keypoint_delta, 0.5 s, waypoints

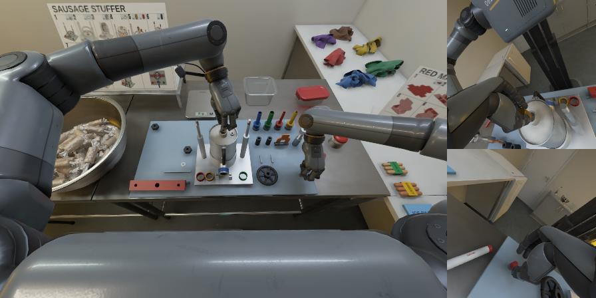R 333 590 262, 0 100 0, 2 0 -100, 27, tips 17 25 124, 25 68 125, 6 69 125, -13 40 67. L -1 405 344, 0 100 0, -52 0 86, 11, tips 17 -32 124, 24 -58 125, 6 -60 125, -14 -43 56. Base. Head 0 58. Camera 656, 0 85 52, 100 0 0

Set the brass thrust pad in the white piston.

R500500500500500505500500496t500500500i500500500m500500500r500500500 L501506499501499491489500510t502484495i499509497m500508497r500500500 B500500500
